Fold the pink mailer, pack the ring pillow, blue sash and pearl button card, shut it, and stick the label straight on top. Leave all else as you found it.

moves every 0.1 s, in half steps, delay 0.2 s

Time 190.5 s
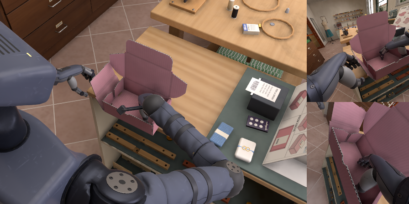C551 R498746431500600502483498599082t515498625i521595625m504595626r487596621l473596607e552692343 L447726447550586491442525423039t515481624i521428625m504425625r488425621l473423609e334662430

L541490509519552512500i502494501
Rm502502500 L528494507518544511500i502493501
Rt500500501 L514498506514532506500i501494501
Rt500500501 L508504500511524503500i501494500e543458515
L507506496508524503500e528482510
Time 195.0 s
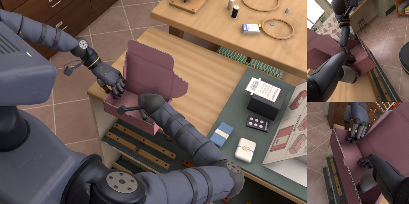C551 R498746431500600502482498598084t516497624i521595625m504596625r487596621l473596607e552692343 L466741451515599492413516547003t516456622i521438624m504437624r487435620l472435609e376655451

L504496502
Rt500505501
hold
Rt500506501
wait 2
Rt499506500 L510498502505500509500t504469481r500504499l501506499
L514498503510502520500
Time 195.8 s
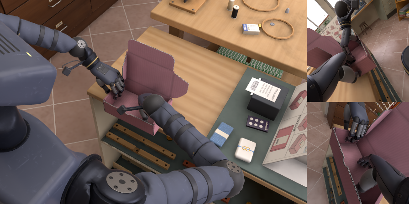C551 R498746431500600502482498598083t516497625i521595625m504596625r487596621l473596607e552692343 L466741451518598490414520547003t515456622i520438624m504437624r488436621l472434609e375657451

L518498505513502523500
L520500504513502523500
L514502501513502523500t504469482r500504499l500503499e550468501
Rm502499501 L510504499512500522500e540478499
Rt501504501 L507508499512498522500e541478498
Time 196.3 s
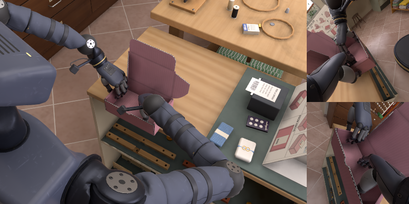C551 R498746431500600502483498598082t514499624i521595625m503596625r487596621l473596607e552692343 L468741452500600500414500551003t515456622i520439624m504437624r488437620l473437609e386648452

L507508499510498520500e543478496
Rt502503501 L506510500508500515500e530488497
Rm502498501 Lt504467481i500515495m501504499r500504499l499500500e514494498
hold
hold
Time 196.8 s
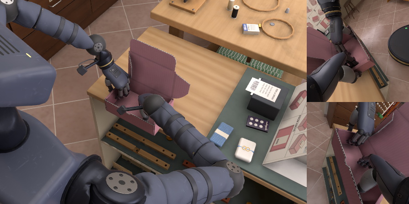C551 R498746431501600502483499598082t514499625i521595625m504597625r487596621l473596607e552692343 L468741452486599509415483550004t515458623i520439624m504438623r488438620l473439608e394642451

Rt503502500m502498500
R499510496
R500478497
R500438500
R503410503t501498500m499500500e515456513
R504410499t499495500i500503500m498503500r500503500l499503499e518452511 L499508501
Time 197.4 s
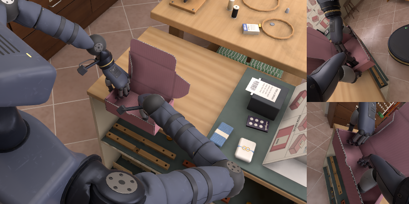C551 R498745431500600500482500598080t515501625i521595625m506595625r487596621l473596607e552692343 L469741452486599509415483550004t515458623i521439624m505438623r487438620l472439608e395642451

R515428487500488500500t499487499i500510499m498512500r500510500l499507496
R528448469499472501500r500510500l499508496 L499506501e496508501
R545468448499458501500 L499504501e494512503
R554482434500448500500 Lm500504499r501505498l501499500e493508501
R557490426500444500500 L499504501
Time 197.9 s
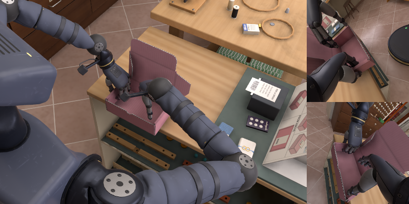C551 R501724427500600500473500596096t515491624i521604625m504604626r487604622l472601604e558680341 L469741452486599509415483550004t515457623i521439624m505438624r487438620l472439608e394643451

R559490425499444501500
R558490428499442501500 Lm500504499l500501500
R554492432499446501500
R532496458499466501500
R511500485
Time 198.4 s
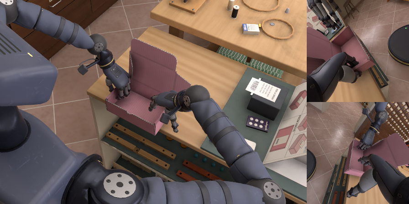C551 R516720408500600500429500570096t515488623i521605624m504606626r487606622l472604602e566672320 L469741452486599509415483550004t516457623i521439624m504437624r488438620l473438608e393644451

hold
R501502501
R501502501500500500500
hold
hold
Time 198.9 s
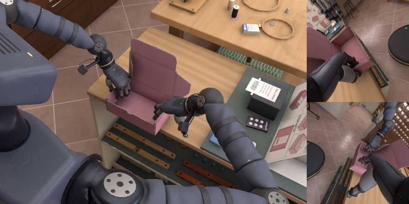C551 R520719403500600500419499559096t515488623i521605624m504606626r487606622l472604602e566672316 L469741452486599509415483550004t516457623i521439624m504437624r488438620l473439608e393644451

R500500500
hold
B503500500
B514500500
Lt503468481r500506497l499500500 B529500500
B541500500
L504506507 B544500500
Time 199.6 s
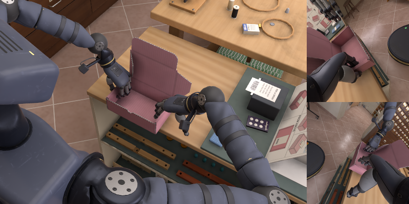C551 R522719407500600501419499559096t515488623i521605624m504606626r487606622l472604602e570671321 L471740456486599509415483550004t515457623i521439624m504437624r488438620l473439608e396644457

B538500500
B523500500
hold
hold
hold
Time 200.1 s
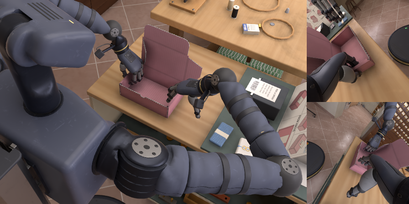C551 R532720422499600500419500559096t515488623i521605624m504606626r487606622l472604602e578672335 L481741472485599508415483550004t515457623i521439624m504437624r487438619l472439608e404643470

Lt503469483m500505499r501505498l500503500
Li499517494
Lt503467481i499518493
Ll499500500
Lt503466481m500505499
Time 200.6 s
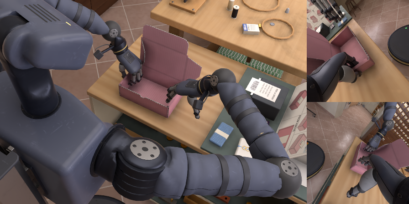C551 R531719421500600500419500559096t515488623i521605624m504606626r487606622l472604602e578672335 L480741471485599509415483550004t515457623i520438624m504438624r488439619l472441609e404644470

hold
hold
L500500500500500500500
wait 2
Ll501501500
hold
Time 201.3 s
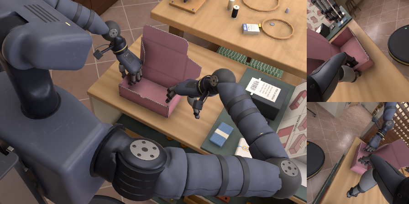C551 R531719421500600500419500559096t515488623i521605624m504606626r487606622l472604602e578672335 L480741470486599509415483550004t515457623i520438624m504438625r488439619l472440609e404644470

hold
Lt502470483i500516494
Lt501477489i501512497m500502500r500503498
Lt501474486i501514495m500503499r500504498
Lt501475488i500513496r500503498
L500502500
Lt500477489i499511496
Lt501473486i499514495
Lt502469483i499516494m501505499
Lt503466480i499518493m501506498
hold
Lt503465480i500519493m500507498l500503499
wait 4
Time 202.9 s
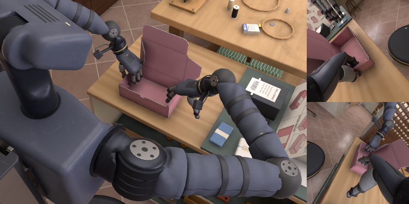C551 R531719421500600500419500559096t515488623i521605624m504606626r487606622l472604602e578672335 L480741471486599509415483550003t515457624i522438625m504438625r487439618l472441609e404644470

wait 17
Lr501503499l501501500
hold
hold
hold
hold
hold
hold
hold
hold
hold
hold
hold
hold
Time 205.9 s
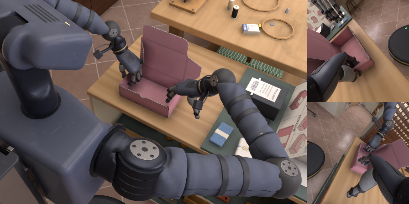C551 R531719421500600500419500559096t515488623i521605624m504606626r487606622l472604602e578672335 L480741471486599509415483550003t516457624i523438625m504438625r488438618l473441609e404644470

hold
Lm501507497r500502500l500503499
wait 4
L501502499499500499500t501474487i498513495m500505498l500501500
L501500499497500497500t500492497i499504499m500502500r500501500e489516502
L503500500496498496500t500501500i500499500m500499500r500499500l500499500e483520502
L503500500496498496500t500502500i501498500m500498500r500497500l500498500e486522502
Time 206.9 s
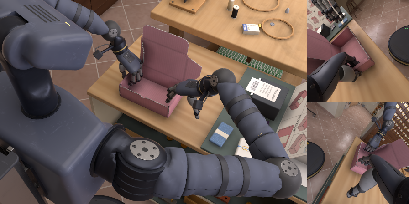C551 R531719421500600500419499559096t515488623i521605624m504606626r487606622l472604602e578671335 L480740470487599508415485550004t516457624i522438625m505438625r488438619l473441609e403645470

L504498499497498494500t500503500i501496500m500496500r500496500l500497500
L504498499497498494500t500504500i501496500m500495500r500495500l499494500
L504496499496500493500t499517500i499489500m500489500r500489502l498488500
L503498500496500496500t499515500i499492500m499493500r500491502l498488500
L503498500497500497500i498496500m499497500r500495502l500489500
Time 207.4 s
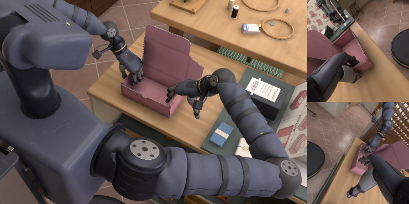C551 R531719421500600500419500559096t515488623i521605624m504606626r487606622l472604602e578671335 L481740470492600505413490549014t516462624i523433625m505433625r488434619l473436609e400649470

L501500499t500505500i499503500m499503500r500502501l501497500
Ll501501500
hold
hold
hold
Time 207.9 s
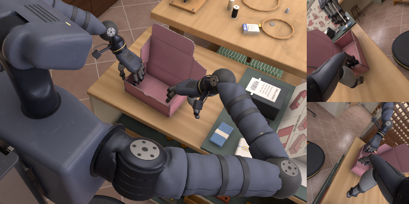C551 R531719421500600500419500559096t515488623i521605624m504606626r487606622l472604602e578672335 L482740470494600503413493549031t515476624i521430625m504430625r488429622l473426609e398650470

hold
hold
hold
hold
hold
hold
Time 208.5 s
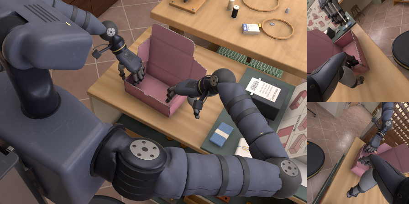C551 R531719421500600500419500559096t515488623i521605624m504606626r487606622l472604602e578672335 L482740470494600503413493549031t515477624i521430625m504430625r488429622l473427609e398650470

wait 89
L504488499497506497500
L507478496496514493500
L509474495496516493500
L509476495496516493500
L506484497496510496500
hold
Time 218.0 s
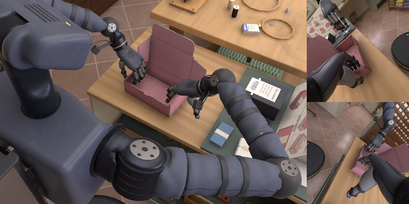C551 R531719421500600500419500559096t515488623i521605624m504606626r487606622l472604602e578672335 L483736469499600501418498557031t515477624i521430625m504430625r488429622l473427609e397651470

hold
hold
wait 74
L497474503
L491450508
L482454513
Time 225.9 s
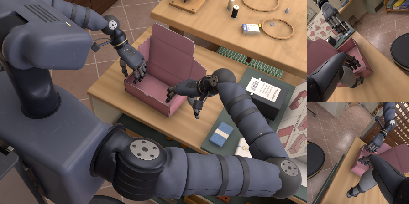C551 R531719421500600500419500559096t515488623i521605624m504606626r487606622l472604602e578672335 L484732469500600500420500560031t515477624i521430625m504430625r488429622l473427609e397651470

L475474517
L477498516
L487514512
L494524505
L499522501
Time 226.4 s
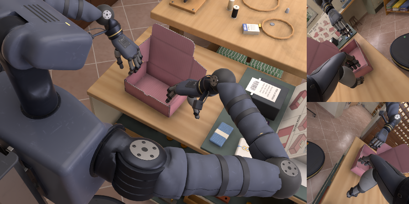C551 R531719421500600500419500559096t515488623i521605624m504606626r487606622l472604602e578672335 L479727473500600500420500560031t515477624i521430625m504430625r488429622l473427609e392648470

L499522499
L497530500i500498501m500499501
hold
Li500496502
Li500495503m500496502
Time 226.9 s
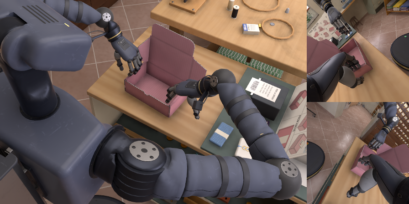C551 R531719421500600501419499559096t515488623i521605624m504606626r487606622l472604602e578671335 L479729473502600499420502560029t515477624i521433624m504432624r488429622l473427609e392651470

Li499494503
Lm500496502
Li500493502m500496501
hold
L497530503
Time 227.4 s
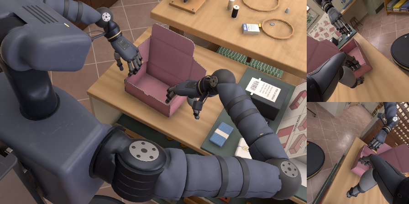C551 R531719421500600501419499559096t515488623i521605624m504606626r487606622l472604602e578672335 L479729473502600499420502560030t515477624i521432625m504430625r488429622l473427609e392651470

Li500492501
hold
hold
Li500491502
Lm501498502
hold
Li500490502
hold
Li499489502m500499501
hold
hold
Li499488502
Lm500500501
hold
Li499488502
Li499487502
Lm500501501
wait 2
Li499486502
Lm500502501
hold
Li500485501
Li500485501
hold
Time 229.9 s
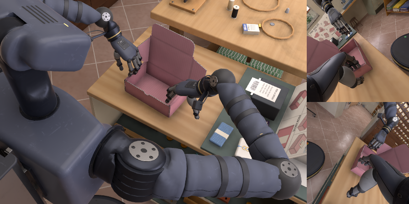C551 R531719421500600501419500559096t515488623i521605624m504606626r487606622l472604602e578672335 L479729473502600499420503560032t515477624i520431626m504429626r488429622l473427609e392651470

Li500504499
Li500511499m500496504
Li500512499m500494505
Lm500492505
Lm500490506
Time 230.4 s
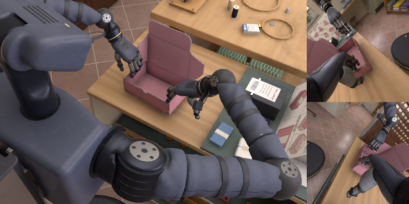C551 R531719421500600501419499559096t515488623i521605624m504606626r487606622l472604602e578672335 L479730473502600500420502560031t515477624i521425626m504436622r488429622l473427609e392651470

Lm500488506
Lm499487507
Lm499485507
Lm499485507
Lm499484506
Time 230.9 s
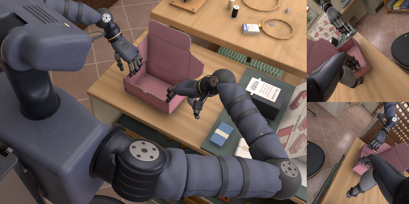C551 R531719421500600501419499559096t515488623i521605624m504606626r487606622l472604602e578671335 L479729473502600500420502560029t515477624i521430625m505435623r488429622l473427609e392651470

hold
Lm499487505
hold
hold
Li501500500m499488506
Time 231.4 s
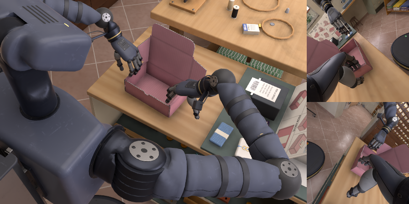C551 R531719421500600501419499559096t515488623i521605624m504606626r487606622l472604602e578671335 L479729473503600500420502560032t515477624i521430626m504430625r488429622l473427609e392651470

hold
hold
hold
hold
Lm498487505
hold
hold
hold
hold
hold
hold
Lm499486505
hold
hold
hold
hold
hold
hold
hold
hold
hold
hold
hold
hold
hold
hold
hold
hold
hold
hold
hold
hold
Lm499486505
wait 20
Lm498486505
hold
hold
hold
hold
hold
Lm499486505
hold
Rr500496501
Ri501500500m501500500r500473499l501485506
Ri502500500m502500500r502440478l505454502
Rr503440452l507437478
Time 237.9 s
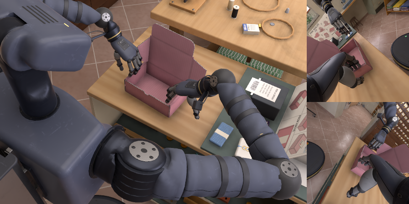C551 R531719421500600501419499559096t515488623i522605624m504606626r487599623l472601604e578671335 L479729473503600500420502560032t515477624i521430626m504429625r488429622l473427609e391651470

Rr501463450l505452454
Rm501500500r501491466l501480458
Rl501498476
Rl500501493
Rr500500498l501500498
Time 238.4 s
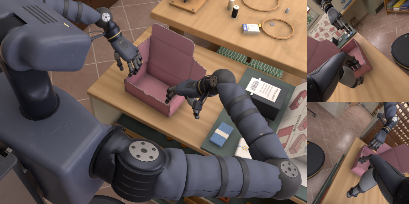C551 R531719421500600501419499559096t515488623i523605624m506606626r490540568l478539563e578671335 L479729473503600500420502560032t515477624i521430626m504429625r488429622l473427609e391651470

Rl500500499
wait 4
R537504488508526490500t500504501i500496501m500495500 L496502501
R572504469514550482500 L490476504498496507500
R584502456518558478500 L471456513490478509500m499490503
R581500455519560477500 L448444523483460511500t500504500i500496500m501503497r500496500l500496500
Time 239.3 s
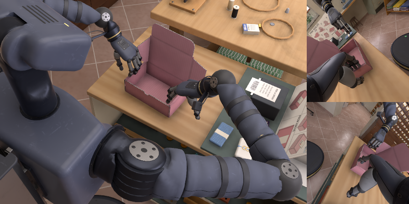C551 R534719420503600502424501565096t515489623i523605624m506606626r490540567l478539560e578671331 L478728473502600500420502560033t515477624i521430626m504427627r488429622l473427609e391650470

R577502457518560478500 L439450534475448512500m501507496
R577506460516560479500 L444462546470444509500m501508496l500497500
R582514465512560486500 L465478551467444503500
R587518464503560494500 L486486550465446497500
R588522463499560499500 L496490549463446496500
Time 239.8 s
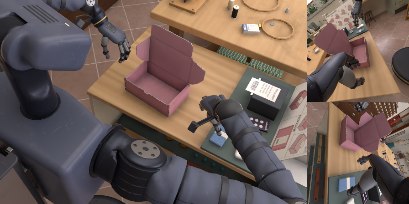C551 R557720408527596510471498596095t516492624i523602625m506602626r490540567l478539560e575663305 L466716480497598481404502527040t515480624i522426626m504423626r488426622l473423609e378644467

R587524464500562500500 L496492549463446496500
R587528464501562499500 L494494549463446496500
R579526465500556497500 L496496549465446494500
R551516478499536499500 L509498549464448493500
L523500546462450491500t500504500i499496500m500496500r500496500l500496500
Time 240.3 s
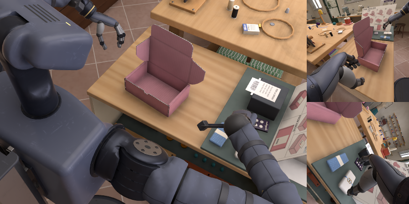C551 R583727397530595494532496595095t516492624i523602625m506602626r490540567l478539560e573662299 L465712494521584450405505469040t515480624i522426626m504425626r488425622l473423609e373649466

L547508546458460484500t500506500i499494500m500494500r500494500l500494500
L569516546456470478500i500495500
L582522545454474474500
L583520541459474476500
L554514524474482486500
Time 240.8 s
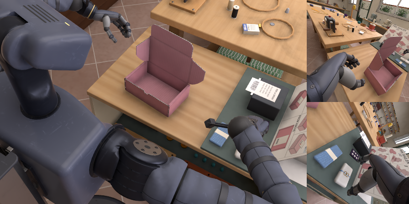C551 R587728395530595490542497591095t515492624i523602625m506602626r490540567l478539560e573662300 L478713506552555435424496436050t515486624i521420626m504420626r488420622l473418609e386661469

L520504507492494494500
hold
hold
R500534500
R501566499
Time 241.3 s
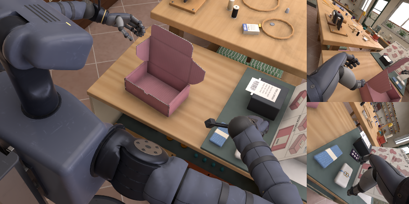C551 R587728395530595490542497591095t515492624i523602625m506602626r490540567l478539560e573662300 L487715510563539433430492429051t515486624i521420626m504419626r488419622l473417609e393667469

R502564496
R501542499
R499530499
R497524500
R500514500
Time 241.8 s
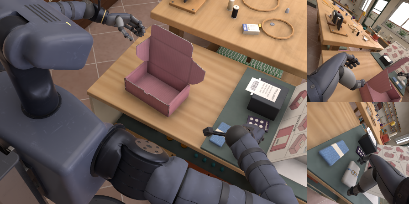C551 R587741395530595490542497591095t515492624i523602625m506602626r490540567l478539560e574667302 L488715510563539433430492429051t515486624i521420626m504419626r488419622l473417609e392667469

hold
hold
Rt500507501i500495500m500496500
Rt500514501i500487500m500489500
Rt499514500m500489500
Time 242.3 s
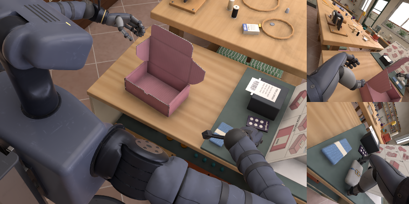C551 R587743395530595490542497591094t515492624i523601625m506602626r490540567l478539560e574667303 L488715510563539433430492429051t515486624i521420626m504419626r488419622l473417609e392667469

Rt499505500i500497500m500488500
Rt500503501m500501500r500500499l501501499
Rt501508502i500497501m500499500r500500497l501501498
R500496500t501511502l501500497
R500480500t500510501i500496501m500497500r500500497l501500497
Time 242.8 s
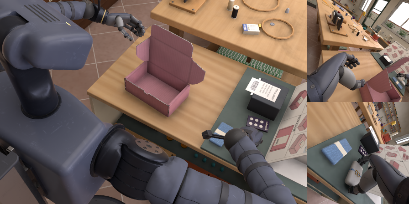C551 R587743395530595490542497591081t515498624i523594625m506594626r490540566l479539560e574667303 L488715510563539433430492429051t515486624i521420626m504419626r488419622l473417609e392667469

R500460500t500507500i500495500r500500497
R500444500m500496500r500500497l501500497
R497442500i500495500r500500497
R500462500t500507501i500495501m500496500r500500497l500500498
Rt500508501i499495501m500496500r500501497l500500498
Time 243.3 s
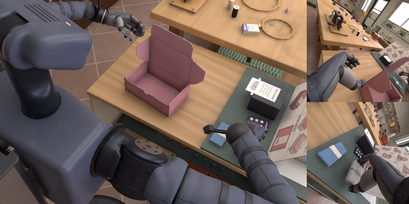C551 R587734395530595490542496591077t515501625i524593625m506594626r490540561l479539555e574665301 L488715510563539433430492429051t515486624i521420626m504419626r488419622l473417609e392667469

hold
R500500500r500501498l500501498
R491498502500496500500
R451488520500476500500
R408478541500452500500t501507500i500495500r500501499l500501499e506500516
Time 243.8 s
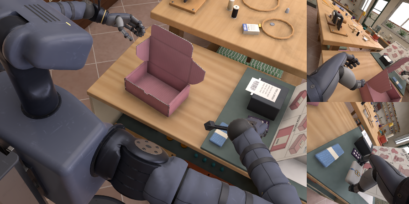C551 R587731395530595490542497591075t515502625i523592626m506593626r490540558l479540553e573663300 L488715510563539433430492429051t515486624i521420626m504419626r488419622l473417609e392667469

R387474552500440500500
R386474553500440500500
R386478550499440501500t500507500r499501499l500501499
R387480552501440501500
R387486552501442501500t500508500m500496499r499501499
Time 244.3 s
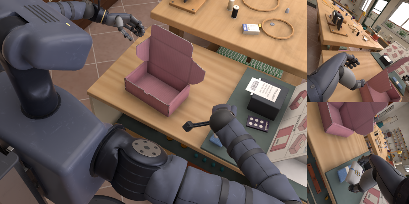C551 R561725407531595504496497600074t516503625i523591625m506592626r490541557l478541551e575665305 L487715510563539433430492429051t515486624i521420626m504419626r488419622l473417609e392667469

R387492552500444500500
R384496551499446501500e506524589
R386496553500446503500
R397498556501450501500
R411500563501456501500
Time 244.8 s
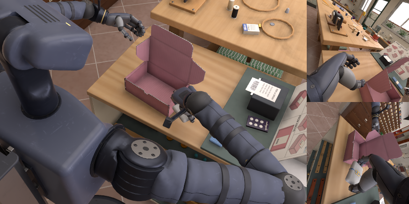C551 R527722424523595520441497581073t516503625i523591625m506591625r490542556l478542551e577673330 L488715510563540433430492429051t515486624i521420626m504419626r488419622l473417609e392667469

R433502575500470500500
R452506587500486500500
R465508592501494501500
R472508594501496501500t500508500i500494500m500496500r500501500
R476514584500496500500
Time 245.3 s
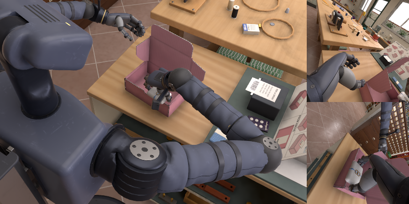C551 R510723443518595525424497565072t516504625i523591625m506591625r490542556l478542551e573677353 L488715510563540433430492429051t515486624i521420626m504419626r488419622l473417609e392667469

R481526571500496500500e468504559
R491546546
R502560526503500500500
R505566512
R505562509
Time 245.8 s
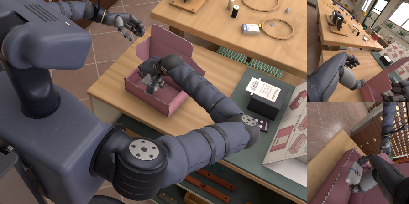C551 R505731461517595525422497562071t515504624i524590625m507590625r490543556l478542551e564680371 L487715510563539433430492429051t515486624i521420626m504419626r488419622l473417609e392667469

R503546506
R501528501
R501518499
R501516499t501506500i500497500m500498500
R500510500t500502500i500499500m500499500
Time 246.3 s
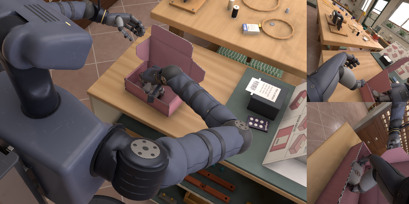C551 R506744463517595526422497562071t515504624i524589625m507590625r490543556l478542551e561687371 L488715510563539433430492429051t515486624i521420626m504419626r488419622l473417609e392667469

Rt500499500i500501500m500501500
Rt500498500i500502500m500502500
Rt500497500i500503500m500504500
Rt500496500i500504500m500505500
Rt500490500i500510500m500509500r500498504l500498504
